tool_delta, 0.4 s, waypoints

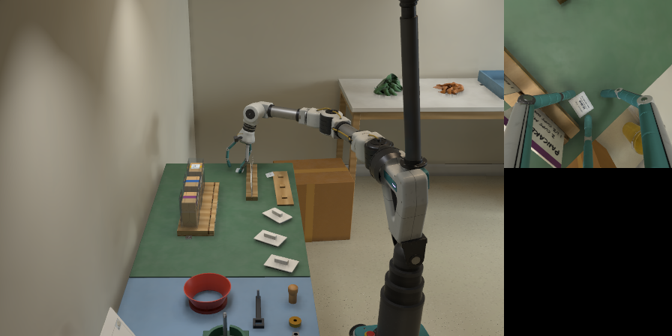R -75 1140 2416, -27 96 4, -36 -14 92, 56, tips 0 -34 199, 30 17 199, -29 17 199. Base. Camera 1156, 0 43 90, 100 0 0

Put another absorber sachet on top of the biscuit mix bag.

R500500500500500500487t500508500i492495499m507495499 B500500500
